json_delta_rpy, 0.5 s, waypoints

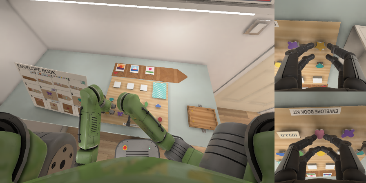R 322 28 40, 19 -3 -98, 14 99 0, 16, tips 18 -16 147, 18 16 147, -18 7 144, -18 -6 144. L 335 188 38, 11 -1 -99, 14 99 1, 33, tips 18 25 147, 18 -24 146, -18 -24 146, -18 25 146. Base. Head 0 60. Camera 97 1 686, 50 0 -87, 0 -100 0

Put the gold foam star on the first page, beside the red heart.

{"right": {"position": {"x": 31.4, "y": -9.8, "z": 24.4}, "grip": 0.01, "thumb": {"thumb_x": 0.0, "thumb_y": 6.9, "thumb_z": -2.6}, "index": {"index_x": 0.0, "index_y": -11.6, "index_z": -4.6}, "middle": {"middle_x": 0.0, "middle_y": -4.1, "middle_z": -1.7}, "ring": {"ring_x": 0.0, "ring_y": 3.9, "ring_z": -2.3}}, "left": {"position": {"x": 0.0, "y": 0.1, "z": 0.2}, "thumb": {"thumb_x": 0.0, "thumb_y": -0.1, "thumb_z": 0.0}, "index": {"index_x": 0.0, "index_y": -0.2, "index_z": 0.0}, "middle": {"middle_x": 0.0, "middle_y": -0.1, "middle_z": -0.1}, "ring": {"ring_x": 0.0, "ring_y": 0.1, "ring_z": -0.1}}, "base": {"forward": 0.0, "left": 0.1, "turn_left": 0.0}, "head": {"pan": 0.0, "tilt": -0.1}}
